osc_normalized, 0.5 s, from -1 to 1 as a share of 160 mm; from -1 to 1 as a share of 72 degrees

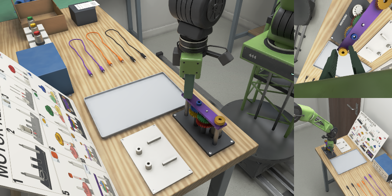R 722 60 94, 0 0 -100, 75 66 0, 32. Camera 1102 401 514, -44 -62 -66, -80 60 -4

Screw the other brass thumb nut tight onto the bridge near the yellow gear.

[0.001, 0.000, -0.002, 0.000, 0.001, 0.493, 0.38]
